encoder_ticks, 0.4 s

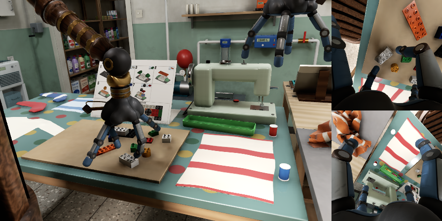R joints -40 47 84 97 -47 -99 -141, 647 -363 1102, 0 0 -100, 0 100 0, 195, tips 0 -110 179, 109 0 179, 0 109 179, -109 0 179. L joints 32 51 -134 91 41 -58 -12, 402 53 822, 0 0 -100, 22 98 0, 75, tips 0 48 179, 146 0 158, 0 -47 179, -146 0 157. Torso joints 678. Camera -168 -441 1225, 81 48 -35, 49 -87 -5
1595,2582,3006,3147,1511,926,444,195,0,-110,179,109,0,179,0,109,179,-109,0,179,2408,2625,523,3085,2512,1384,1913,75,0,48,179,146,0,158,0,-47,179,-146,0,157,678

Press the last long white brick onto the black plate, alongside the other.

1595,2582,3006,3146,1511,926,444,195,0,-110,179,109,0,179,0,109,179,-109,0,179,2402,2619,522,3086,2502,1384,1914,75,0,48,178,146,0,158,0,-47,179,-146,0,157,678
